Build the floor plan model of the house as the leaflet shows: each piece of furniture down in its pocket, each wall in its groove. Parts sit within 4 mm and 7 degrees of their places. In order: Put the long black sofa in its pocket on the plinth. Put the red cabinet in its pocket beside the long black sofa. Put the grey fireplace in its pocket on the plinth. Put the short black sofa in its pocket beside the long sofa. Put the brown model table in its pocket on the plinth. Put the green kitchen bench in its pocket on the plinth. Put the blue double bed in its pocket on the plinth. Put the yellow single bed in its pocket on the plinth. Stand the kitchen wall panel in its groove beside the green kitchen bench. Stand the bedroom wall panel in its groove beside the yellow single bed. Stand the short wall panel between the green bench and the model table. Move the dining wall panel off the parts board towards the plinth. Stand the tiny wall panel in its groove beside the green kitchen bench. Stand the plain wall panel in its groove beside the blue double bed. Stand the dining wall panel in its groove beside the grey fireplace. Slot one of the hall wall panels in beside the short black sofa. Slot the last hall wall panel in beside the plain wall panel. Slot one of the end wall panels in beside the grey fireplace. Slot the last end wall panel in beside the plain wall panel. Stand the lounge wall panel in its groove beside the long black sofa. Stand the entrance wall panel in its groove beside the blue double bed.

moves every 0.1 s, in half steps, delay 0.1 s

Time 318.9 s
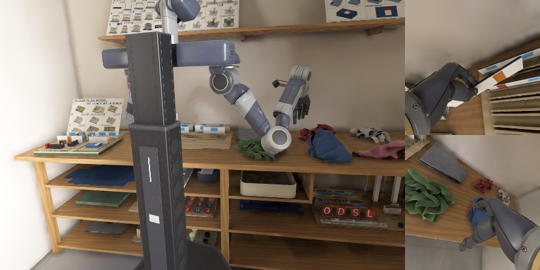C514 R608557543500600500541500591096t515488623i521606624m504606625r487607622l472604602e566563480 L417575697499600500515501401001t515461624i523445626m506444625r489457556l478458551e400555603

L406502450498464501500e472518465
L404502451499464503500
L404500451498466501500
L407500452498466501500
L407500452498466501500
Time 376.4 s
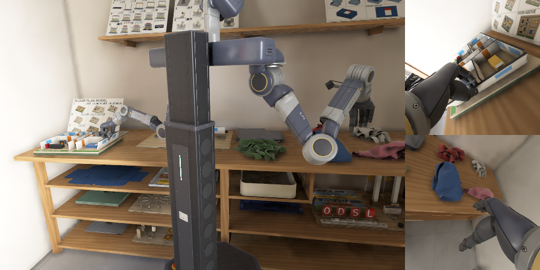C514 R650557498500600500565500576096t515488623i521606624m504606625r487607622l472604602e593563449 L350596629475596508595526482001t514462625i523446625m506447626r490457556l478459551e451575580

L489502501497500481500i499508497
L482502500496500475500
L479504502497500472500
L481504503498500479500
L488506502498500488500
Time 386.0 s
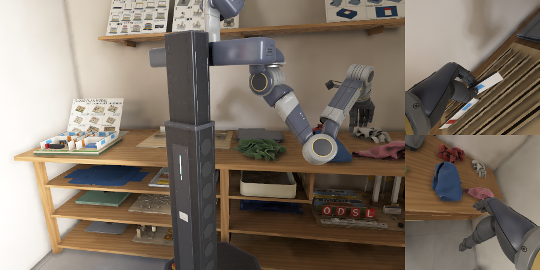C514 R650557498500600500565500576096t515488623i521606624m504606625r487607622l472604602e593563449 L482576684504600509460510409001t515462624i524446625m507446625r490457556l478458551e468572595

L395498494507516496500
L397498493505516497500
L397500493505516497500
L395502494505514497500
L398502495505512497500
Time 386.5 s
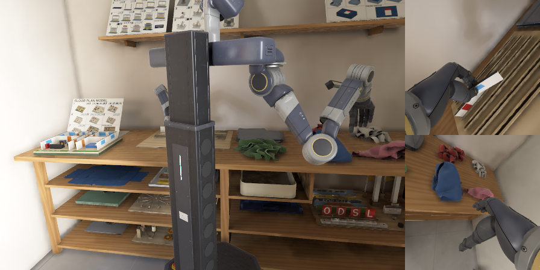C514 R650557498500600500565500576096t515488623i521606624m504606625r487607622l472604602e593563449 L451576683510599514446517417001t515462624i524446625m507446625r490457556l478458551e455568596

L405508496505512497500
L418516494505512497500
L445520495505510497500
L471520497504506498500
L490512498
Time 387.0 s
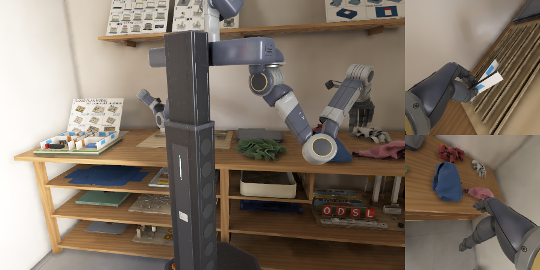C514 R650557499500600500565500576096t515488623i521606624m504606625r487607622l472604602e593563449 L432581682515597517439522424001t515462624i524446625m507446625r490457556l478458551e447563598

L499502498501502502500
L501500497
hold
hold
L499498498
B499502502
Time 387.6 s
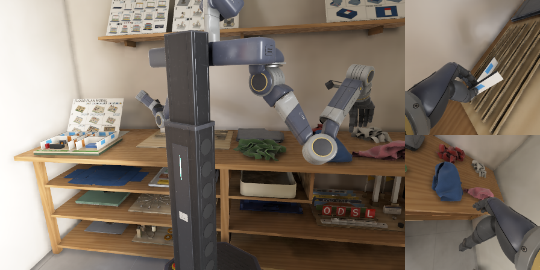C514 R650557499500600500565500576096t515488623i521606624m504606625r487607622l472604602e593563449 L432581682514597517438522424001t515462624i524446625m507446625r490457556l478458551e447563598

B495509510
B488518520
B482527530
B477534539
B472541547
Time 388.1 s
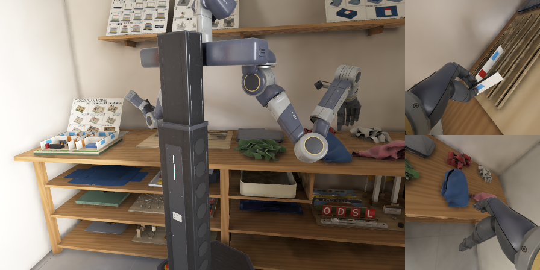C514 R640557510500600500559500581096t515488623i521606624m504606625r487607622l472604602e588563455 L409581677512598518444522420001t515462624i524446625m507446625r490457556l478458551e433563595

B468546553
B465550557
B464552560
B463553561
B463552560
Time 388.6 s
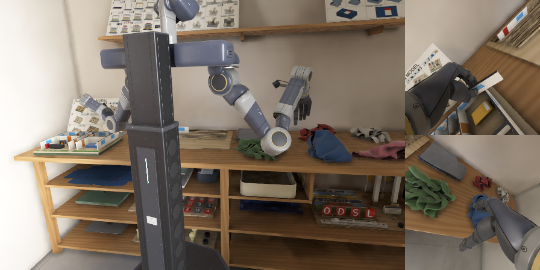C514 R598557544500600500538500592096t515488623i521606624m504606625r487607622l472604602e559563479 L334582651508598521465522409001t515462624i524446625m507446625r490457556l478458551e374563575

B465550557
B469545552
B473540546
B477534539
B482526530
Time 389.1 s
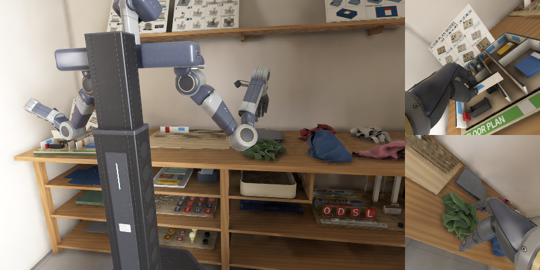C514 R560557562500600500520500598096t515488623i521606624m504606625r487607622l472604602e534563491 L280582617504597522483522404001t515462624i524446625m507446625r490457556l478458551e334563550

B489517520
B495508509
hold
hold
hold
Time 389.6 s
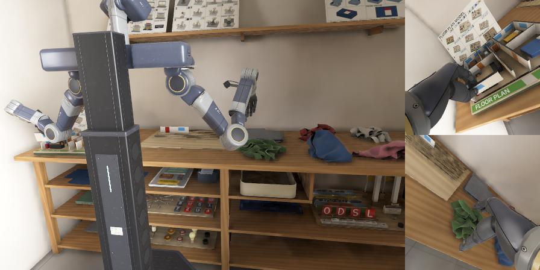C514 R553557565500600500516500599096t515488623i521606624m504606625r487607622l472604602e529563493 L271581609503597522486522403001t515462624i524446625m507446625r490457556l478458551e327563544

hold
hold
hold
hold
hold
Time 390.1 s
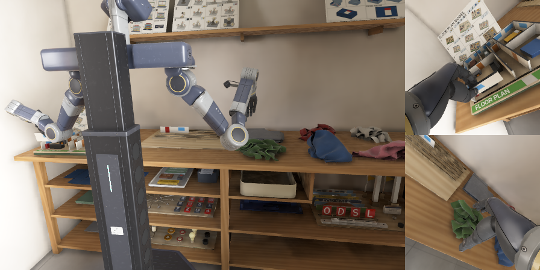C514 R552557565500600500516500599096t515488623i521606624m504606625r487607622l472604602e529563493 L271582609503597522486522403001t515462624i524446625m507446625r490457556l478458551e327563544

L505498497504500498500
L507500496508502498500
L504504495508502498500
L503508496504500498500
L501512497
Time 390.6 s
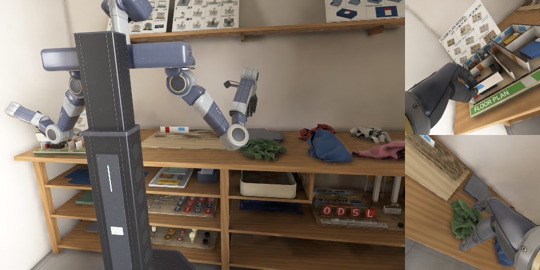C514 R552557565500600500516500599096t515488623i521606624m504606625r487607622l472604602e529563493 L272582609505596526486527405001t515462624i524446625m507446625r490457556l478458551e328564544

L502518499
L501532502t501483494i498509497
L501542506
L502542508
L503534505
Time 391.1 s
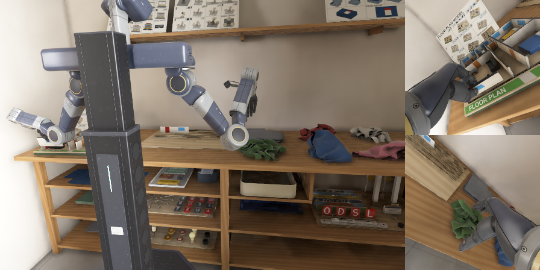C514 R553557565500600500516500599096t515488623i521606624m504606625r487607622l472604602e529563493 L272591610505596526486526405001t515462624i524446625m507446625r490457556l478458551e330565544

L501522502
L500512500
L501508497
L500504496
L500502491
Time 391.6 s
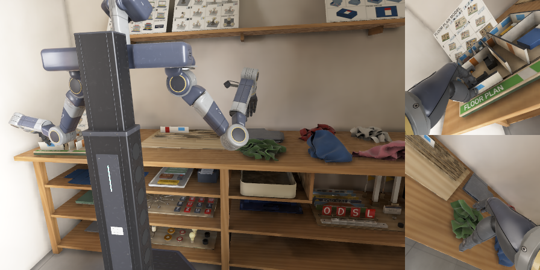C514 R553557565500600500516500599096t515488623i521606624m504606625r487607622l472604602e529563493 L272596611505596526486527405001t515462624i524446626m507446625r490457556l478458551e331566544

L499502489
L498500492498500501500
L499500494496500500500
L501498502488500502500
L501498511480500504500
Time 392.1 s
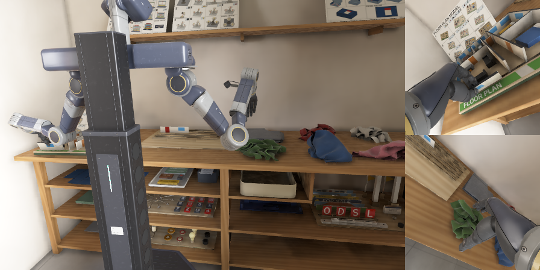C514 R553557565500600500516500599096t515488623i521606624m504606625r487607622l472604602e529563493 L272596609505597523486524404001t515462624i524446626m506446625r490457556l478458551e331567543

L502498517475500504500
L503500519475500504500
L501502515483500502500
L499502507492500502500
L499500503498500501500
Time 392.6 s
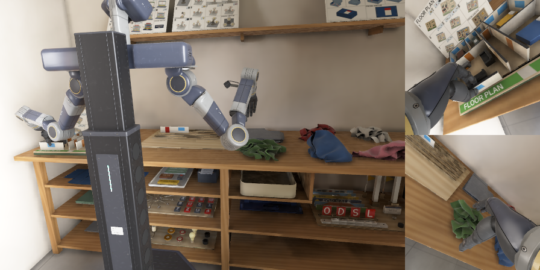C514 R553557565500600500516500599096t515488623i521606624m504606625r487607622l472604602e529563493 L272597613502600504486504401001t515462624i524446625m506446625r490457556l478458551e328563547

hold
hold
hold
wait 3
L502500499
hold
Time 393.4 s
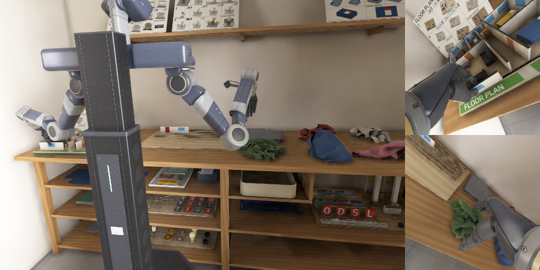C514 R552557565500600500516500599096t515488623i521606624m504606625r487607622l472604602e529563493 L272597613501600504486504401001t515462624i524446625m506446625r490457556l478458551e328562548

hold
Lt501487495i499507497m499506497
Lt500495499i500502499m500502499
L501498497t500501500i500499500m500499500
Lt500502500i500498500m500498500
Lt500503500i500497500m500497500
Lt500504500i500496500m500496500
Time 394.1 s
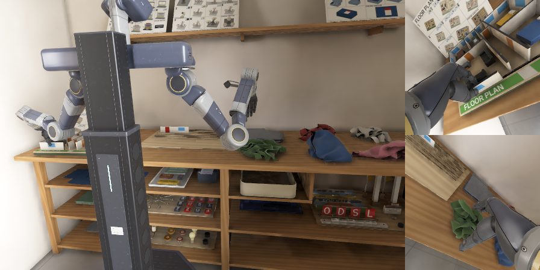C514 R553557565500600500516500599096t515488623i521606624m504606625r487607622l472604602e529563493 L273597613501600504486504401004t515464624i524444626m506445625r490457556l478458551e328562548

hold
Lt500501500i499497500m500497500r500502504l501502502
Ll500501503
Li500499500r500502507l501502506
L502496499l500501503
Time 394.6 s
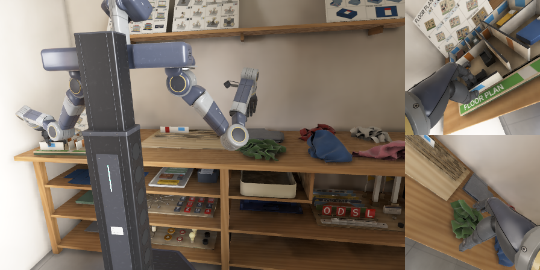C514 R553557565500600500516500599096t515488623i521606624m504606625r487607622l472604602e529563493 L273597613501600504486504401012t515467624i523440625m506440625r490459559l478459553e328562548

L502484499r500501504
L502470499t500501500i500499500m500499500l500500502
L513448507r500500502
L530438518
L555450536500502500500r500500502l500500502
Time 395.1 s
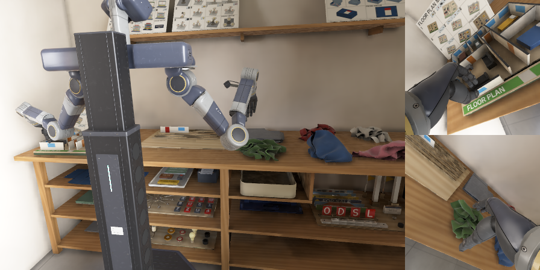C514 R552557565500600500516500599096t515488623i521606624m504606625r487607622l472604602e529563493 L274591614501600504486504401013t515468624i524439625m506439625r490460564l478460557e328562548

L576472550
L585490554
L586496556497500499500
L587498558497502499500
L586500556l501501500
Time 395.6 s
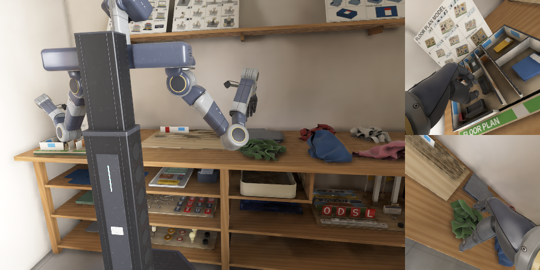C514 R553557565500600500516500599096t515488623i521606624m504606625r487607622l472604602e529563493 L294583628501600503485503401014t515468624i524439625m506439625r490460566l478460559e335566553

L585500557
L585498557500502500500
L586498556e521502518
L586498556
L586498556
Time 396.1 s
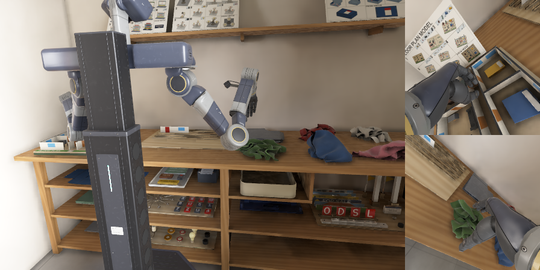C514 R553557565500600500516500599096t515488623i521606624m504606625r487607622l472604602e529563493 L318583644501600502483502401014t515468624i524439625m506439625r491460566l479461559e343568559

L585498557500502500500
L585500557
L586498556
L586498556500502500500
L585498557
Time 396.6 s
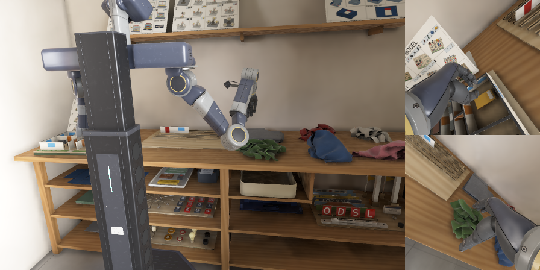C514 R553557565500600500516500599096t515488623i521606624m504606625r487607622l472604602e529563493 L342584660501600501482501402014t515468624i524439625m506439625r491460566l479461559e350566567

L585498557
L586498556500500500500
L586498556
L584500555500502500500
L579504551
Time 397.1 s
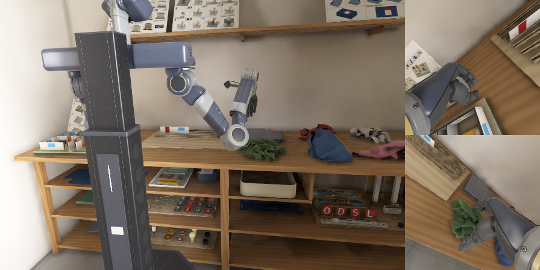C514 R553557565500600500516500599096t515488623i521606624m504606625r487607622l472604602e529563493 L367583677501600500481500402014t515468624i524439625m506439625r491460566l479461559e358558579

L570508547
L548512531
L525514516
L507510505
hold
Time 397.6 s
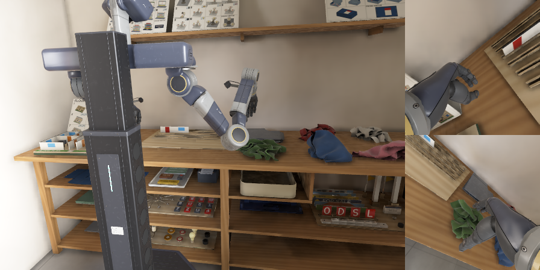C514 R553557565500600500516500599096t515488623i521606624m504606625r487607622l472604602e529563493 L383586687500600500480500402014t515468624i524439625m506439625r491460566l479461559e366550587

hold
hold
L499500498
hold
B503494500
B507482500
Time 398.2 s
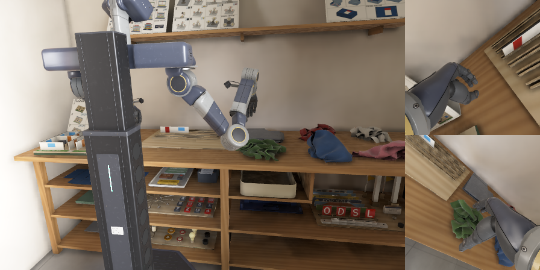C514 R553557565500600500516500599096t515488623i521606624m504606625r487607622l472604602e529563493 L384587688501600500481500402014t515468624i524439625m506439625r491460566l479461559e366551587

B511470499
B515460499
B519452498
B521446498
B522443499
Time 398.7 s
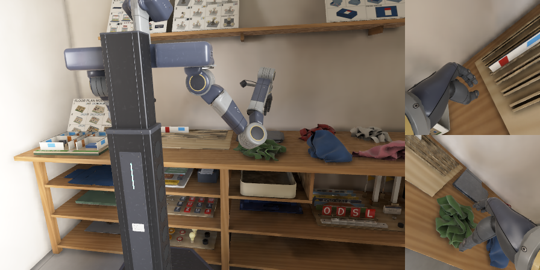C514 R575557569500600500517500599096t515488623i521606624m504606625r487607622l472604602e548563497 L406587692501600500480500402014t515468624i524439625m506439625r491460566l479461559e386550591

B522444499
B521447498
B518453498
B515461499
B511471500
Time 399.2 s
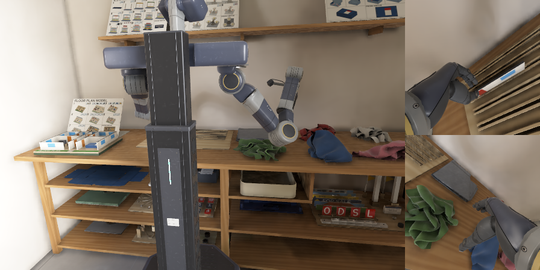C514 R609558575499600500517500598096t515488623i521606624m504606625r487607622l472604602e584563503 L441587699500600500479500402014t515468624i524439625m506439625r491460566l479461559e422551599

B506483500
hold
hold
hold
hold
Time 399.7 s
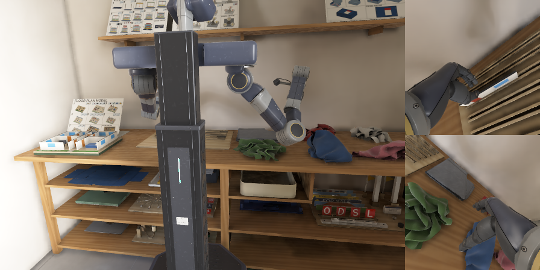C514 R612557575500600500517500598096t515488623i521606624m504606625r487607622l472604602e588563504 L444587700501600500480500402014t515468624i524439625m506439625r491460566l479461559e426551599

hold
hold
hold
hold
hold
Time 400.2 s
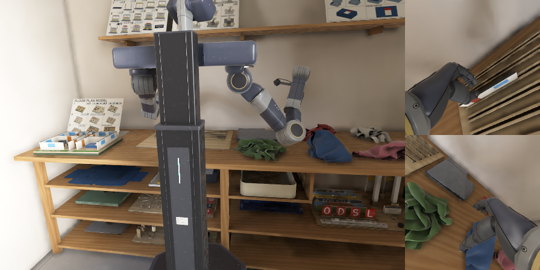C514 R613557575500600500517500598096t515488623i521606624m504606625r487607622l472604602e588563504 L445587700500600500479500402014t515468624i524439625m506439625r491460566l479461559e426551600

hold
L506522490
L512542485
L508544489
L500536496
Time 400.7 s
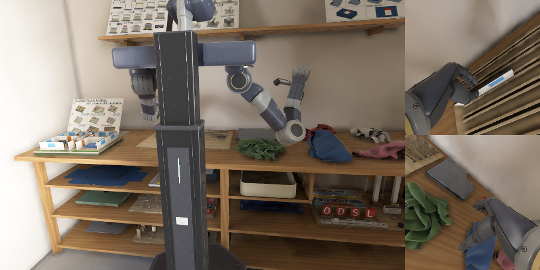C514 R612557575500600500517500598096t515488623i521606624m504606625r487607622l472604602e588563504 L446593698500600500480500402014t515468624i524439625m506439625r491460566l479461559e427553598

L498528496
L499518498
L499508498
hold
hold
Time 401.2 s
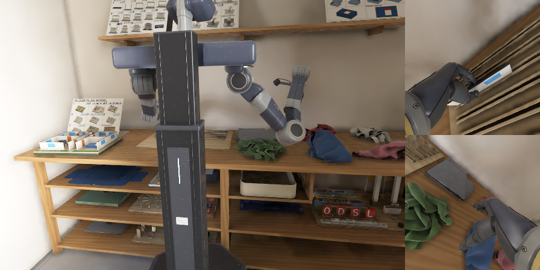C514 R612557575500600500517500598096t515488623i521606624m504606625r487607622l472604602e588563504 L446599698500600500479500402014t515468624i524439625m506439625r491460566l479461559e427555596

Lt500495500i500505500m500505500
hold
Lt500495500i500506500m500505500
Lt500495500i500506500m500505500
Lt500497500i500506500m500505500
Lt500498499i500502499m500501499
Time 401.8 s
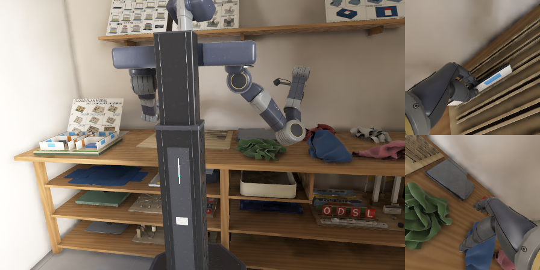C514 R612557575500600500517500598096t515488623i521606624m504606625r487607622l472604602e588563504 L446599698500600500479500402003t515463625i524445626m507445626r491460566l479461559e427555596

Lt501491497i499504498m499503498r500500499
Lt502483494i498507497m499505497r500500497l500500498
Lt502478492i497510496m499508496
Lt502480492r500500497l501500497
Li497511495m500509495r500500497
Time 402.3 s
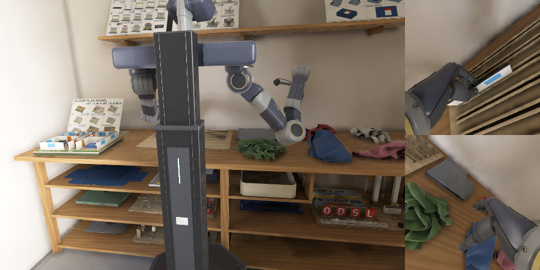C514 R612557575500600500517500598096t515488623i521606624m504606625r487607622l472604602e588563504 L446599698500600500480500402001t515461624i524445626m506445625r491460563l479461557e427555596

Ll501499497
Lr500500497
hold
Li498511496m498508496r499500497l500500498
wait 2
L496498497r500499498l500499499
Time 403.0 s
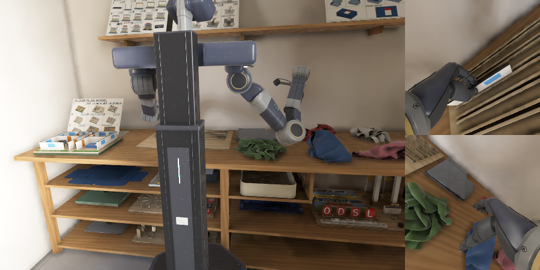C514 R612557575500600500517500598096t515488623i521606624m504606625r487607622l472604602e588563504 L446599698500600500480500402001t515461624i524446626m505446625r490460558l479460553e427555596

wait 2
Lr500498499l500499499
hold
L499496498
L499484498
L499464498
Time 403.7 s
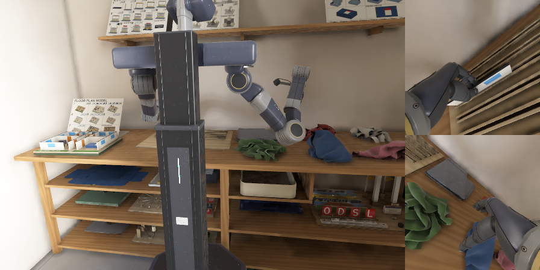C514 R612557575500600500517500598096t515488623i521606624m504606625r487607622l472604602e588563504 L446598698500600500480500402001t515461624i524446626m505446625r490458556l478459551e427555597

L498438496
L494416494
L478416480
L456428464503498501500
L434458449
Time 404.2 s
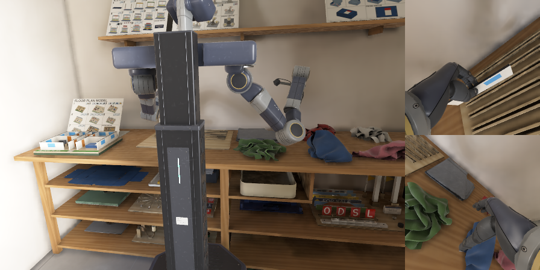C514 R612557575500600500517500598096t515488623i521606624m504606625r487607622l472604602e588563504 L444581696500600501480501402001t514461624i524446626m505446625r490458556l478459551e425553598

L419482437502500499500
L414496432504500498500
L416498431
L416500431502498499500
L414500432504498498500
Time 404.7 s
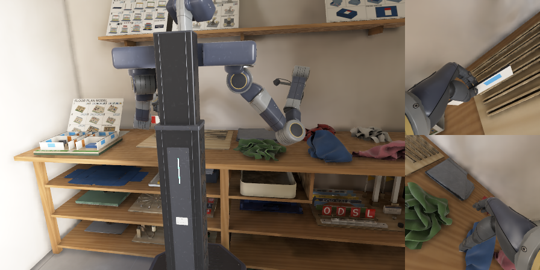C514 R612557575500600500517500598096t515488623i521606624m504606625r487607622l472604602e588563504 L421575678501600505481505402001t514461624i524446626m505446625r490458556l478459551e415565583

L414502432
L414500432503500501500
L416500431504500500500e477518456
L416500431504498498500
L415498434502498499500
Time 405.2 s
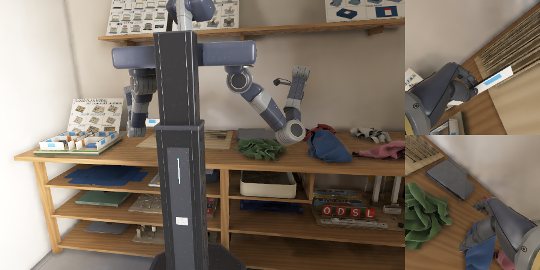C514 R612557575500600500517500598096t515488623i521606624m504606625r487607622l472604602e588563504 L400575662501600509482509402001t514461624i524446626m505446625r490458556l478459551e410570573

L417500433503500501500
L417498433504500500500
L417498433504498498500
L417500433502498499500
L417500433503500501500
